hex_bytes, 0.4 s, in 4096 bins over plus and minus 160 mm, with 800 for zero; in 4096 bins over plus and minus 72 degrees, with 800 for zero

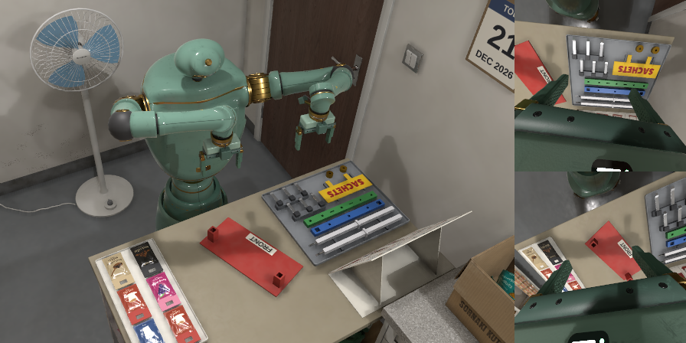R -38 1243 1267, 0 100 0, 93 0 38, 110. L 279 1252 1425, 0 100 0, 93 0 38, 110. Base. Camera 1543, 5 70 71, 100 -7 0

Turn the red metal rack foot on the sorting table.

7FB8038008008008000008008008008008008000009D071B70F
